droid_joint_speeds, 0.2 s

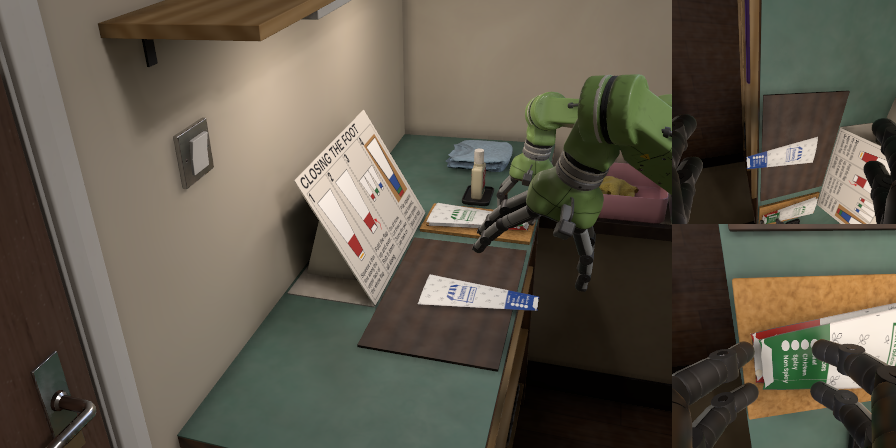R joints 6 39 48 1 29 -94 24, 704 -255 823, 17 -1 -99, 99 -2 17, 43, tips 18 -29 147, 18 29 147, -18 29 147, -18 -29 147. L joints 23 29 73 26 138 148 -72, 628 347 1064, 32 -18 -93, 95 6 32, 126, tips 19 74 147, 18 -74 146, -18 -74 146, -18 74 146. Torso joints 630. Base. Camera 570 1221 1572, 33 -82 -46, -94 -34 -6

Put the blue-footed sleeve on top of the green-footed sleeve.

[-0.01, 0.13, -0.16, 0.00, 0.03, -0.13, 0.07, 0.58, 0.000, -0.014, 0.000, 0.000, 0.014, 0.000, 0.000, 0.012, 0.000, 0.000, -0.012, 0.000, 0.00, 0.01, -0.02, 0.00, 0.00, -0.01, 0.01, 0.00, 0.000, 0.000, 0.000, 0.000, 0.000, 0.000, 0.000, 0.000, 0.000, 0.000, 0.000, 0.000, 0.000, 0.000, 0.000, 0.00]
